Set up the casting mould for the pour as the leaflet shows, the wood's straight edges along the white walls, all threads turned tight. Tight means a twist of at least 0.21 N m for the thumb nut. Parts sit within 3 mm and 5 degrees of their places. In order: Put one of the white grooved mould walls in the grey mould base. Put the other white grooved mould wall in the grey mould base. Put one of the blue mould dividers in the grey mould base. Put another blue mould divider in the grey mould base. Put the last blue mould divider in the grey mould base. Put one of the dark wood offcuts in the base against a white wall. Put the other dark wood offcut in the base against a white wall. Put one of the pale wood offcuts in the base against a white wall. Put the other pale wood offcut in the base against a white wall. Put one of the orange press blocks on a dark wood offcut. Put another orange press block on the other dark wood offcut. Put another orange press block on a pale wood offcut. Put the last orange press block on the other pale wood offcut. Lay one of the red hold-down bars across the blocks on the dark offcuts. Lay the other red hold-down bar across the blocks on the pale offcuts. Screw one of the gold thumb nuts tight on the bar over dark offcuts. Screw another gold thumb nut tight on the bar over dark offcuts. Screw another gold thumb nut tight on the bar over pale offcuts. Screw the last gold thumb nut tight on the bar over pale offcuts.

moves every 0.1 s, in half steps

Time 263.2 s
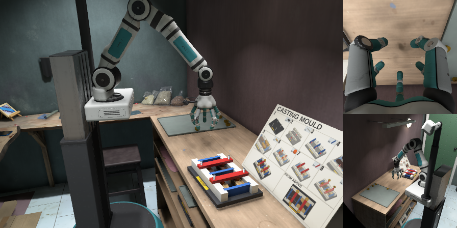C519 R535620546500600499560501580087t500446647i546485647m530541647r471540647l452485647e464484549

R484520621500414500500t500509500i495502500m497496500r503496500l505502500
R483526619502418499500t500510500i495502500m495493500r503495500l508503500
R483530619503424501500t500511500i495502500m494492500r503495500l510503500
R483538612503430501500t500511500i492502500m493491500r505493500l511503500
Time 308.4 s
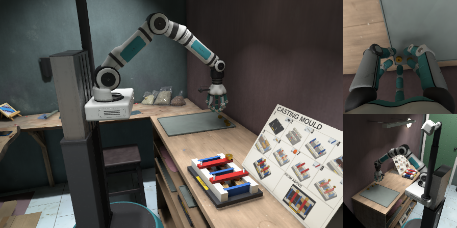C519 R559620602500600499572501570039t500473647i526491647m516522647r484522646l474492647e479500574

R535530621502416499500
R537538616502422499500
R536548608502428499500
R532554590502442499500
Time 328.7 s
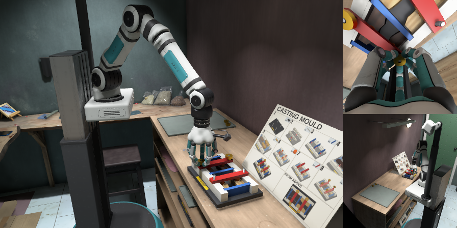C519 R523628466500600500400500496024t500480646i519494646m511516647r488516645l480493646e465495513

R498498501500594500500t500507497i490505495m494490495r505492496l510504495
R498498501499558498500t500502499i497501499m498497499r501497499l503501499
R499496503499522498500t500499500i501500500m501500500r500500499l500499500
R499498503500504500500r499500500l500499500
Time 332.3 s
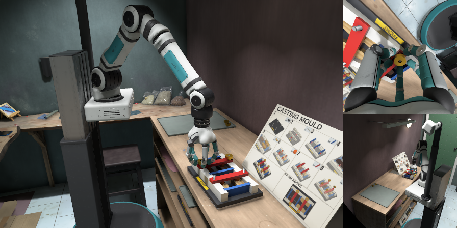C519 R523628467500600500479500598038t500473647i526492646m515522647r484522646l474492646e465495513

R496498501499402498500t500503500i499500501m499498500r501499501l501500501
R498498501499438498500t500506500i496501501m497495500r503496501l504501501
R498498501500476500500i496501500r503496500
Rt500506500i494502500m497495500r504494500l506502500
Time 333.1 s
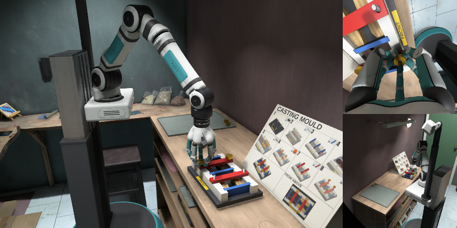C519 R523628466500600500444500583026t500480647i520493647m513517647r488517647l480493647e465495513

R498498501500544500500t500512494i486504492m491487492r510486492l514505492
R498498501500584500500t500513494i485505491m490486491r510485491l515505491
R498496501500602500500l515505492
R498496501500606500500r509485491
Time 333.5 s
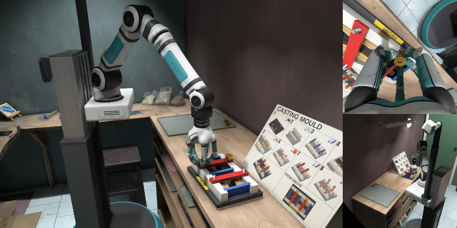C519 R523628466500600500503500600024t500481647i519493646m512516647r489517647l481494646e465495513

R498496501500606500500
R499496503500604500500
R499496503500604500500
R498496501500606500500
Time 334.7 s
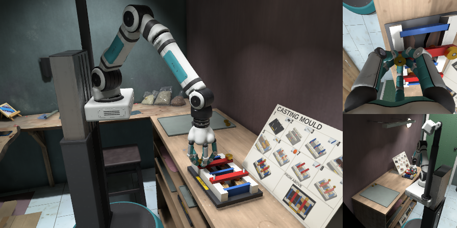C519 R522628467500600500573500431024t500481647i519494646m512516646r488517647l481493646e465495513

R498496501500606500500
R498496501500606500500
R498496501500604500500
R498496501500604500500
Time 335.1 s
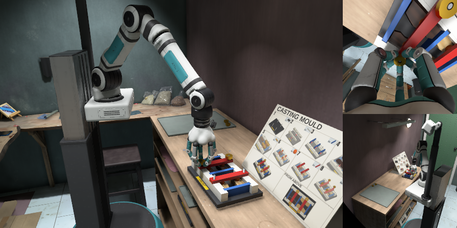C519 R523628467500600500491500400024t500481647i519494646m512516646r488517647l481493646e465495513

R498496501500606500500m491486491r509485491l514506492
R498496501499606498500
R498496501499604498500
R498496501500604500500
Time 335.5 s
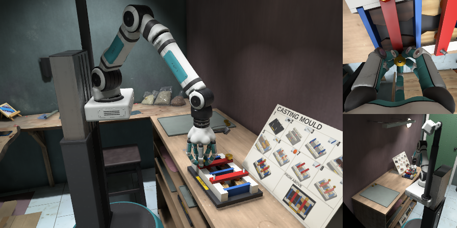C519 R523628467500600500422500437024t500481647i519494646m512516646r488517647l481494646e465495513

R498496501500604500500
R498496501500606500500
R496496501500606500500
R496496501500604500500
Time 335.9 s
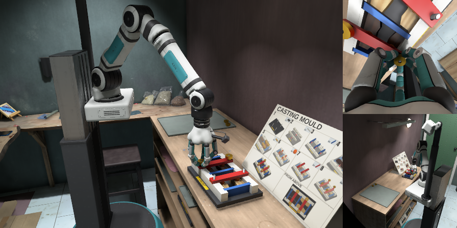C519 R523628467500600500401500512024t500481647i519494646m512516646r488517647l481494646e465495513

R498496501500584500500t500507497i492503496m494492496r505491496l508503496
R498496501500546500500t500501500i499500500m499499500r500499500l501500500
Rt500499500i501500500m500501500r500501500l499500500
hold
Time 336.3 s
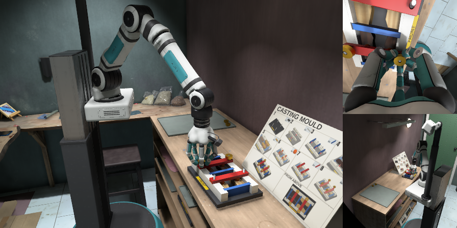C519 R523628466500600500409500541028t500479648i521493647m513518647r488519648l479493647e465495513

Rt500499499i501500499m500500499r500500499l500500499
Rm501501499r499500499l499500499
Rt500496499i504499499m503503499r497503499l496499499
R496498501500498500500t500494500i505498500m504505500r496505499l494498500
R496498501500464500500t500495500m502504501r497503500l496498501
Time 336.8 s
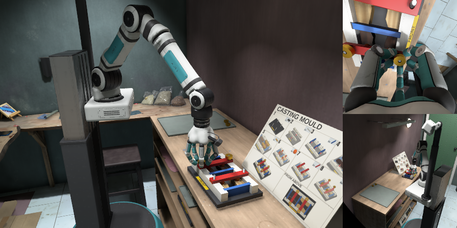C519 R522628466500600500407500537037t500474647i525492646m516521646r485522646l475492646e465495513

R498498501500422500500t500498500i502499501m501502500
R498498501499402498500
R499498503499396498500
R498498501500394500500
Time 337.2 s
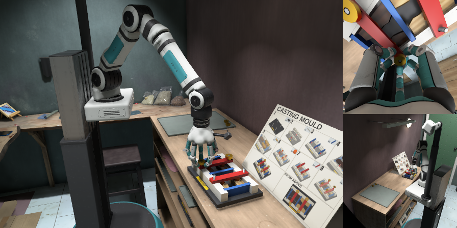C519 R522628467500600500404500474039t500473647i526492647m516522646r484522647l474491647e465495513

R498498501500396500500
R498498501500396500500
R498496501500396500500
R498498501500396500500
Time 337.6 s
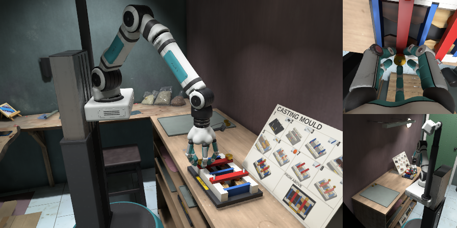C519 R523628466500600500460500408039t500473647i526492647m516522646r484522647l474491647e465495513

R498498501499394498500
R498498501499394498500
R498498501498396501500
R498498501498396501500
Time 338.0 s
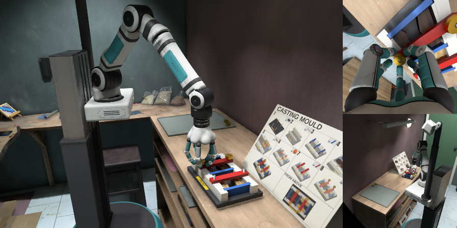C519 R523628466500600500539500408039t500473647i526492647m516522646r484522647l474491647e465495513

R499498503500396500500
R496498501500396500500
R496498501500396500500
R498498501500396500500
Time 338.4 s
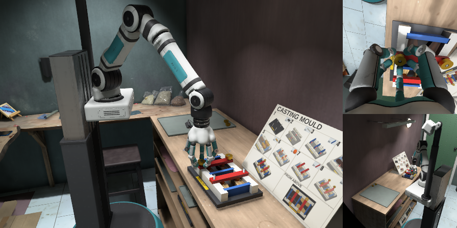C519 R522628467500600500593500463039t500473647i526492647m516522646r484522647l474491647e465495513

R500498500500396500500
R498498501500394500500
R498498501498394501500
R498498501497396499500
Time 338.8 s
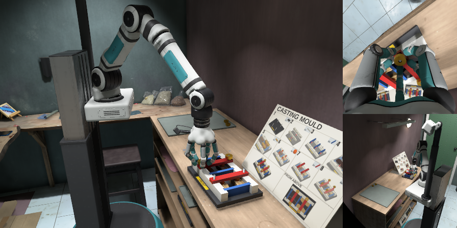C519 R523628466500600500591500541039t500473647i526492647m516522646r484522647l474491647e465495513

R499498503500396500500
R496498501500396500500
R498498501500396500500
R498498501500396500500
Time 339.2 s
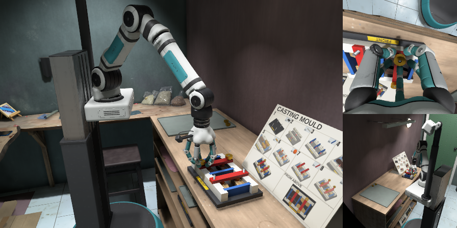C519 R523628466500600500534500594039t500473647i526492647m516522646r484522647l474491647e465495513

R498498501500394500500
R498498501499394498500
R498496501499396498500
R496496501498410501500t500503500i498501500m499499500r502498500l503502499
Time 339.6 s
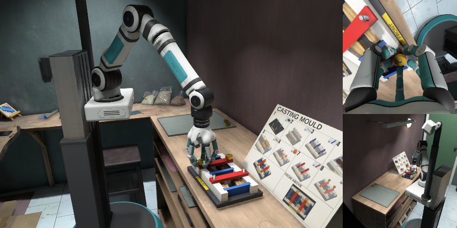C519 R523628466500600501466500594039t500473647i526492647m516522646r484522647l474491647e465495513

R498498501498446501500t500505500i495502500m498497500r503496500l506502499
Rt500505500r503496500
Rt500505500i495502500m498497500r503496500l505501500
Rt500505500i495502500m498497500r503496500l504501500
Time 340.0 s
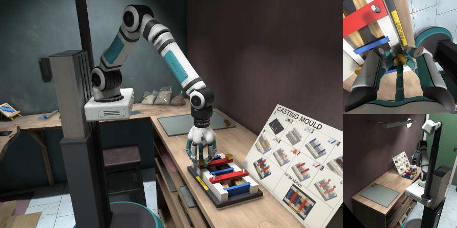C519 R523628466500600500444500583029t500479647i521493647m514519646r487518647l480493647e465495513

R496498501500500500500t500505500i495502500m498497500r503495500l504502500
Rt500500499i499500499m497497500r500500499l500500499
R496500501500512500500t500503499i497501498m500499500r502497498l502501499
R498500501502554499500t500507496i491503495m497495497r506492495l508503496
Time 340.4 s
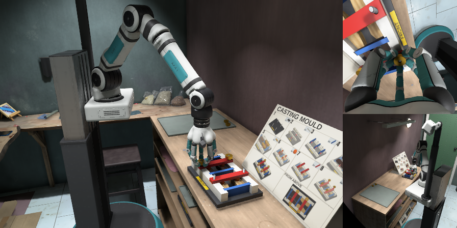C519 R523628466500600500447500585028t500479647i520493647m513517647r487518647l480493647e465495513

R498498501502590499500t500512495i486505493m493491494r509487493l514505493
R496498501500602500500t500513494i483506491m491488492r510485491l516505492
R497498503500604500500l515504492
R499498503500606500500r510485491
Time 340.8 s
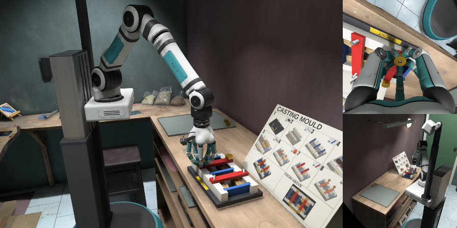C519 R522628466500600500527500596025t500481647i519494647m513517646r488517647l481494646e465495513

R499496503500606500500m491489493
R499496503500604500500
R499498503500604500500
R499496503500604500500
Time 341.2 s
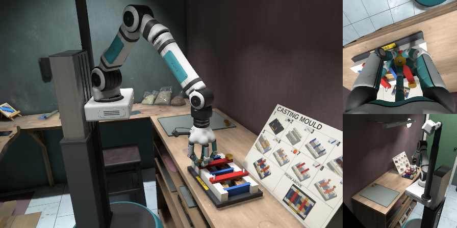C519 R522628466500600500588500548025t500481647i519494647m512517646r488517647l481494646e465495513

R498496501502606499500
R498496501502606499500
R498496501500604500500
R500496500500604500500
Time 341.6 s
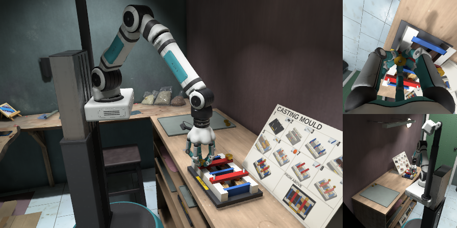C519 R522628467500600500598500480025t500481647i519494647m512517646r488517647l482494646e465495513

R500496500499606498500
R498496501499606498500
R498496501500604500500
R500496500500604500500
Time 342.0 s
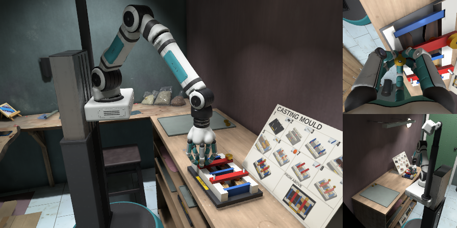C519 R522628467499600500545500411025t500481647i519494647m512516646r488517647l481494646e465495513

R500496500499606498500
R498496501499606498500i484504492
R497496499500604500500
R497496499500604500500
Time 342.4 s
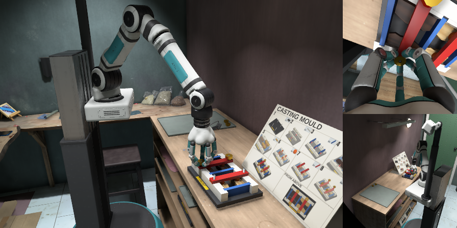C519 R523628467500600500467500405025t500481647i519494647m512516646r488517647l481494646e465495513

R497496499499606498500
R498496501499606498500
R498496501500604500500
R497496499500604500500
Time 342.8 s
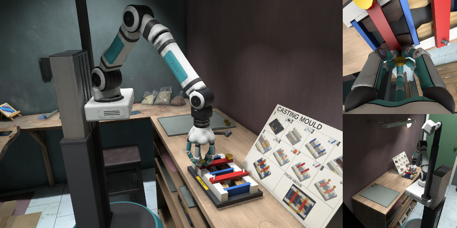C519 R523628467500600500409500458025t500481647i519494647m512516646r488517647l481494646e465495513

R497496499500604500500
R498496501500606500500
R496496501500606500500m491490493r509486492l514503493
R496496501500578500500t500506497i492502497m495495497r504493497l507501497
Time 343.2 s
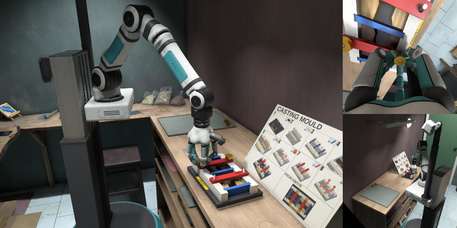C519 R523628467500600500404500526025t500481647i519494647m512516646r488517647l481494646e465495513

R496496501500536500500t500499500i499500500m500500501r501500500l500501500
Ri501500500m501500500r500501500l499500500
Rm501500499
R498498501500500500500t500500499i501500499m500501499r500501499l500500499
Rt500499499i501500499m501502499r499501499l499500499
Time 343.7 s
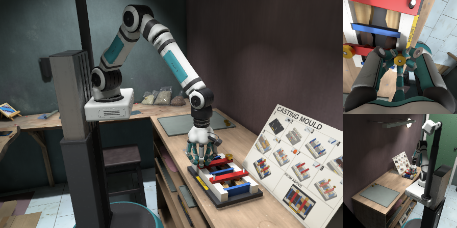C519 R523628466500600500409500542029t500478647i521493647m514518646r487519647l479493647e465495513

Rt500495499i505499499m503504500r497504499l495499499
R498498501500494500500t500493500i505498500m503505501r497504500l494498500
R498498501500460500500t500496500r498503500
R498498501500420500500m501501501r499501500l498500501
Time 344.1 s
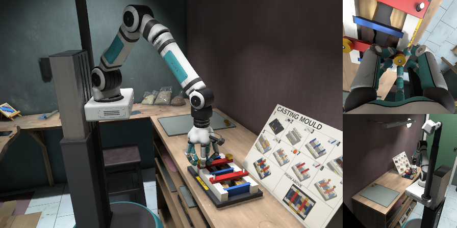C519 R523628466500600500402500521039t500472647i526492647m516522647r484522647l474491646e465495513

R498498501500400500500m499500500
R498498501500396500500m499500500
R499498503499394498500l501500500
R499498503499394498500
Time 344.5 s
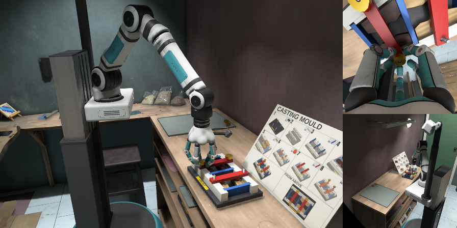C519 R523628467500600500417500445039t500473647i526491647m516522647r484522646l474492647e465495513

R496498501500396500500
R498498501500396500500
R498498501500396500500
R498498501500396500500
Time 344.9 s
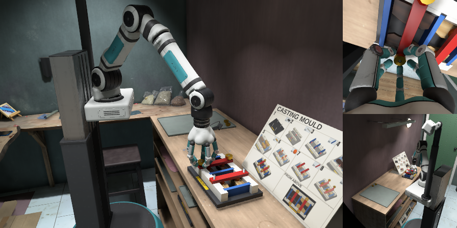C519 R523628467500600500481500402039t500473647i526491647m516522647r484522646l474492647e465495513

R498498501500394500500
R498498501500394500500
R498498501499396498500
R498498501499396498500
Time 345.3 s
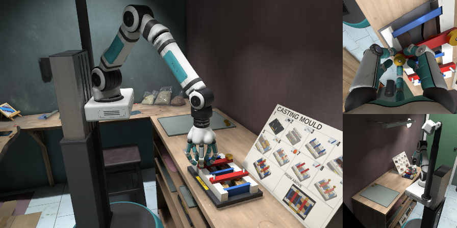C519 R523628467501600500557500418039t500473647i526491647m516522647r484522646l474492647e465495513

R498496501498396501500
R498498501498396501500
R498498501500394500500
R496498501500394500500
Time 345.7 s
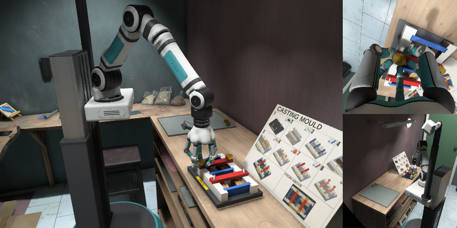C519 R523628466500600500599500484039t500473647i526491647m516522647r484522646l474492647e465495513

R498498501500396500500
R498498501500396500500
R498498501500396500500
R498498501497396499500
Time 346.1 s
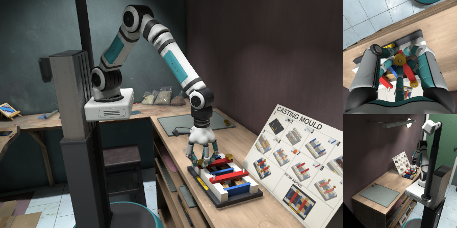C519 R523628466500600501580500560039t500473647i526491647m516522647r484522646l474492647e465495513

R498498501497394499500
R497498503500394500500
R499498503500396500500
R498498501500396500500
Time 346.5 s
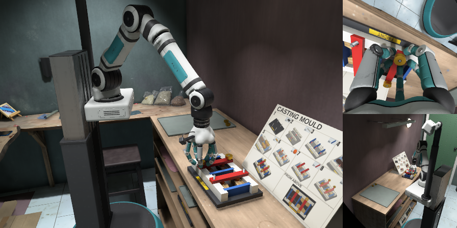C519 R523628467500600500513500599039t500473647i526491647m516522647r484522646l474492647e465495513

R498498501500396500500
R498498501500396500500
R498498501497412499500t500503500i497501500m499497500r501498500l503501500
R498498501499450498500t500506500i495502500m497495500r503496500l505502500
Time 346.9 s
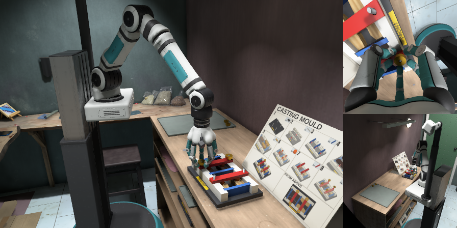C519 R523628467500600500447500585037t500474647i525492647m515521647r484521647l476492647e465495513

R496496501500484500500i495502500l505502500
Rt500506500i494502500m497495500r503496500l506502500
R498498501500500500500t500506500i494502500m497495500r503496500l506502500
Rt500501500i494502500m497495500r503496500l501500500
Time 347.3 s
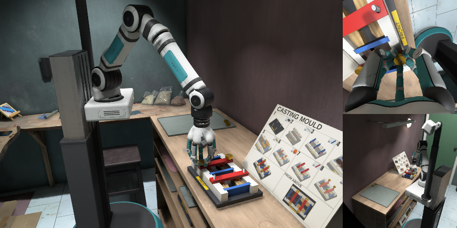C519 R523628466500600500444500583027t500479648i520494648m513517648r487518647l480494648e465495513

Rt500507496i490503495m494492495r505492496l510503495
R498500501500516500500t500515491i480506487m487483487r512483488l521507487
R498500501500554500500t500521487i474508481m484478481r516478482l528509481
R498498501500586500500t500516491i479507486m486482486r513482487l523507486
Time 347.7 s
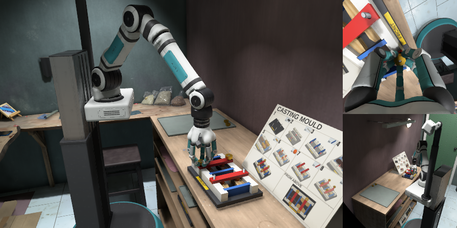C519 R522628466500600500468500595024t500481646i518494647m512515646r488516646l481494647e465495513

R498498501500598500500t500517490i478507485m485482485r513482486l524507485
R498496501500600500500t500519489i475508483m483479483r515480484l526507483
R498496501500600500500t500521487i472508480m482477480r517477481l528508480
R498496501500600500500t500522487i471509479m481476479r518476480l530509479
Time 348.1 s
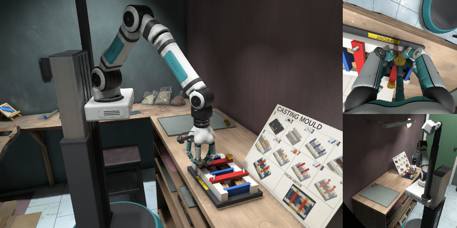C519 R522628466500600500543500591024t500481646i519494646m512516646r488516646l482494646e465495513

R498496501500600500500
R498496501500600500500i471508479r518477480l529509480
R498496501500600500500
R498496501500600500500
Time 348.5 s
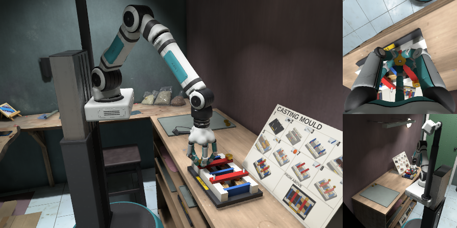C519 R522628466500600500593500536024t500481646i519494646m512516646r488516646l482494646e465495513

R498496501499600498500
R498496501499600498500
R498496501500600500500
R498496501502600499500
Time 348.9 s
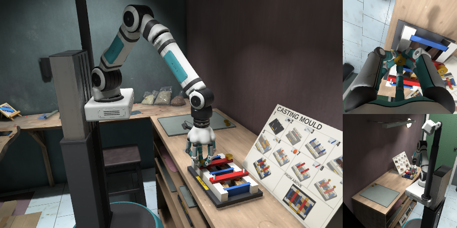C519 R522628467500600500592500462024t500481646i519494646m512515646r488516646l482494646e465495513

R498496501500598500500
R498496501500598500500
R498496501500600500500
R498496501500594500500
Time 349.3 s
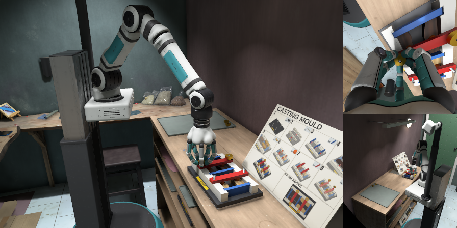C519 R522628467500600500541500409024t500481646i518494646m513515646r489516646l482495646e465495513

R498496501499574498500
R498496501499558498500t500517490i476508485m481482484r513481486l524504485
R498496501500554500500t500515492i481510488m481487487r509482489l523499488
R498496501500552500500t500517490i478513485m478485484r510478486l526499485
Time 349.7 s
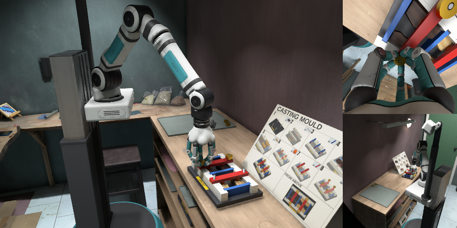C519 R522628467500600500502500400024t500481646i517491646m515513646r491518646l481498646e465495513

R498496501500552500500t500519488i476514482m476483481r511476483l529499482
R498496501500552500500t500521487i473515480m475481479r513474481l531500480
R498496501500552500500m474481479
R498494501500554500500r512474481l532499480
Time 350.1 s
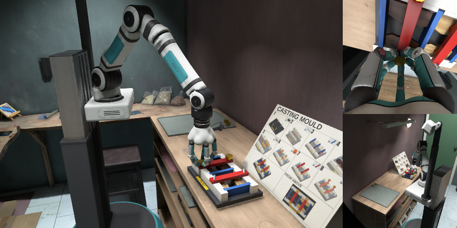C519 R523628467500600500459500409023t500481646i517491646m514513646r491518646l481497646e465495513

R498494501499554498500i474516480m474482479r512473481l532498480
R498496501499554498500
R498496501500554500500
R498494501500554500500i475518479m472483479r510472481l533496479
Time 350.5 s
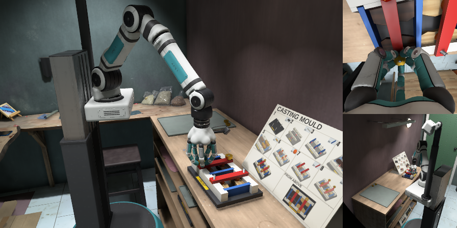C519 R523628467500600500427500432023t500481646i516490646m515512646r492518645l481498646e465495513

R498494501500554500500
R498494501500550500500i476520480m470485479r508471481l534492479
R496494501500536500500
R498498501500492500500t501521487i477522480m469486479r507470481l534490479
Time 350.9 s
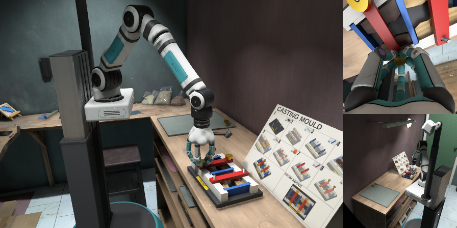C519 R523628466500600501412500453023t500481646i516490646m515512646r492518645l480498646e465495513

Rt501521487i477523480l534489479
hold
Rt501521487i477523480m469486479r508470480l535490478
hold
Rt501516491i480516485m476486484r510478486l529494484
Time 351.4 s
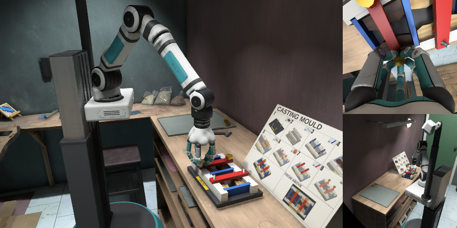C519 R523628466500600501416500446023t500481646i517492646m508517646r491517646l480496646e465496513

R497494503500492500500t500506497i493506496m492495496r502492496l510499496
R497492503500480500500t500500499i499500500m507496500r500501500l500501500
R497492503499486498500t500500499i500500499l499500500
Rt500500499i500500499m505497500r499500500
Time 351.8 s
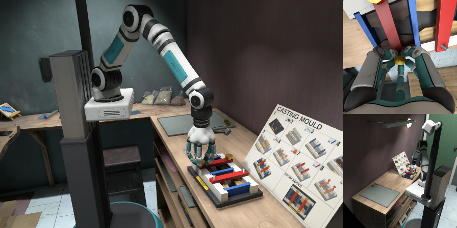C519 R522628467500600501422501438027t500479646i519491647m512518647r490519646l479497647e465495513

R499494503500500500500t500500499r499500500l499499500
Rt500498500i501500499m504499499r498502500l497499500
R498498501t500495500i505499499m505502498r496504499l495497499
Ri507500500m504504499r495504500l496496500
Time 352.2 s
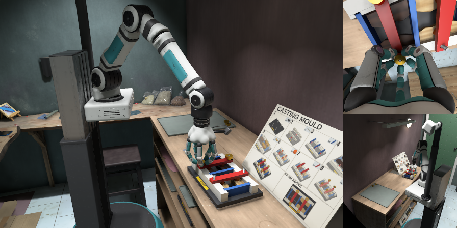C519 R523627467500600501422501438034t500475646i522490646m517518645r487521646l476495646e465495513

Ri505501500m501505500r496502500
Ri502501501m499503501r498500501l499498500
hold
R496498501l500499500
Ri500501500
hold
